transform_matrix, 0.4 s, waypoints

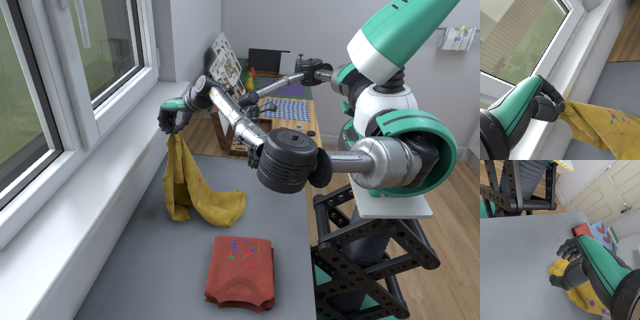R 383 -148 125, 11 7 -99, -51 86 0, 46, tips 15 16 124, 21 77 125, 4 77 125, -12 78 122, -28 80 109. L 627 -2 307, 26 0 -97, -79 58 -21, 0, tips 15 -44 121, 16 -58 126, 5 -57 126, -12 -50 122, -28 -52 109. Base. Camera 356 834 783, 7 -83 -56, -99 -11 4
right matrix: -0.853 -0.510 0.110 0.383 -0.506 0.860 0.067 -0.148 -0.129 0.002 -0.992 0.125; gripper: 0.046; thumb: 0.015 0.016 0.124; index: 0.021 0.077 0.125; middle: 0.004 0.077 0.125; ring: -0.012 0.078 0.122; little: -0.028 0.080 0.109
left matrix: -0.558 -0.789 0.259 0.627 -0.817 0.577 -0.003 -0.002 -0.147 -0.213 -0.966 0.307; gripper: 0.000; thumb: 0.015 -0.044 0.121; index: 0.016 -0.058 0.126; middle: 0.005 -0.057 0.126; ring: -0.012 -0.050 0.122; little: -0.028 -0.052 0.109
base: 0.000 0.000 0.000

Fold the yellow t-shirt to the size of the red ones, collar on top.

right matrix: -0.898 -0.426 0.111 0.397 -0.422 0.905 0.053 -0.103 -0.123 0.000 -0.992 0.122; gripper: 0.048; thumb: 0.015 0.015 0.124; index: 0.021 0.078 0.125; middle: 0.004 0.078 0.125; little: -0.028 0.081 0.109
left thumb: 0.019 -0.070 0.108; index: 0.020 -0.037 0.117; middle: 0.004 -0.046 0.121; ring: -0.012 -0.051 0.122; little: -0.028 -0.053 0.109
